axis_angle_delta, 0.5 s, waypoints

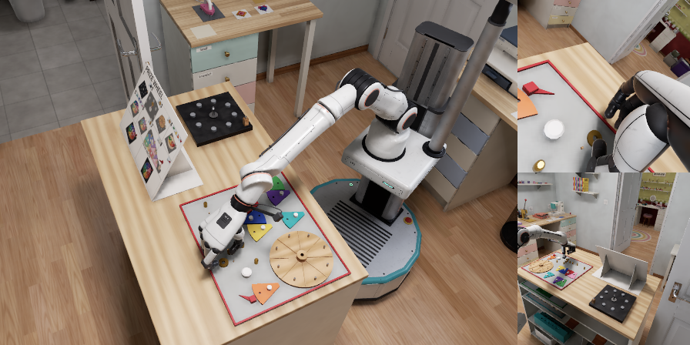R 856 -107 41, 4 0 -100, 99 -11 4, 25, tips 24 34 155, 24 99 157, 8 61 105, -14 57 94, -31 55 85. Base. Camera 1360 394 1267, -52 -40 -75, -65 75 5

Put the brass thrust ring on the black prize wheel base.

position: -0.3 -0.4 -0.9; rotation: -0.10 0.10 -0.99 3.7; gripper: 2.6; thumb: 0.0 0.0 0.0; index: 0.0 0.0 0.0; middle: 0.0 0.0 0.0; ring: 0.0 0.0 0.0; little: 0.1 0.1 0.0
base: 0.0 0.0 0.0
